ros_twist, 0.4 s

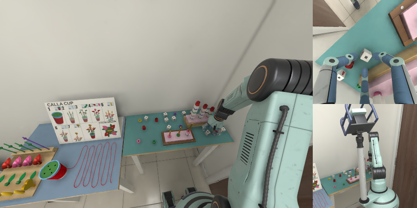R 383 -232 852, 0 0 -100, 93 37 0, 43, tips 0 -29 147, 26 15 147, -26 14 147. Base. Camera 53 199 1523, 69 -9 -72, -13 -99 0

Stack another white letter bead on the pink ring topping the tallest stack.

twist: {linear: {x: 0.001, y: 0.001, z: -0.008}, angular: {x: 0.01, y: 0.01, z: 0.00}}
gripper: {position: 0.043}
thumb: {thumb_x: 0.000, thumb_y: 0.000, thumb_z: 0.000}
index: {index_x: 0.000, index_y: 0.000, index_z: 0.000}
middle: {middle_x: 0.000, middle_y: 0.000, middle_z: 0.000}
cmd_vel: {linear: {x: 0.000, y: 0.000}, angular: {z: 0.000}}
